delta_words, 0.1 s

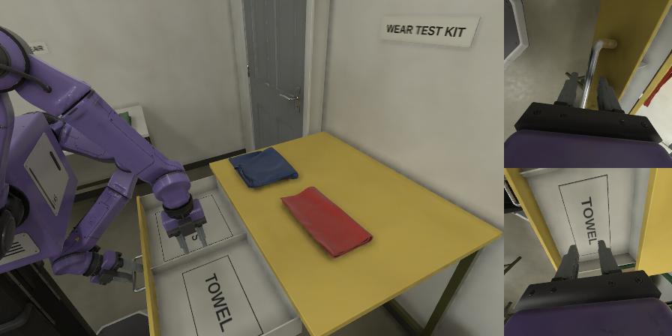R -193 525 478, 6 100 2, 91 -7 40, 38. L -450 737 555, 62 74 27, 67 -67 30, 38. Base. Camera 1502, -4 53 85, 100 8 0

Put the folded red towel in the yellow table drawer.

R right 0 ccw 4 L left 11 up 9 near 5 B500500500
